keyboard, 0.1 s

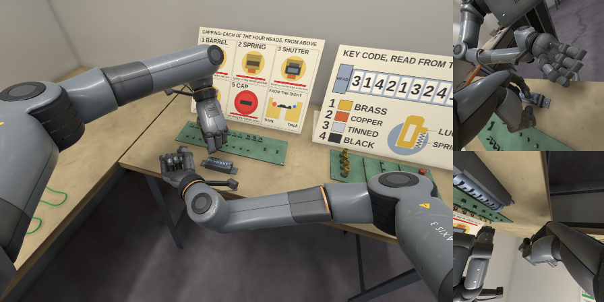R -142 404 415, -29 -45 84, -59 78 22, 0, tips 38 63 102, 25 42 64, 6 40 65, -13 37 59. L -49 444 445, -3 100 1, -46 -2 89, 6, tips 17 -30 107, 25 -61 109, 6 -43 74, -13 -40 66. Base. Head 6 46. Camera 1321, 0 72 69, 100 0 0

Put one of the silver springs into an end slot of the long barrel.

L> a5 f1 w6 q6 thumb 0 0 1 index 0 -3 1 middle 0 0 2 ring 0 0 2
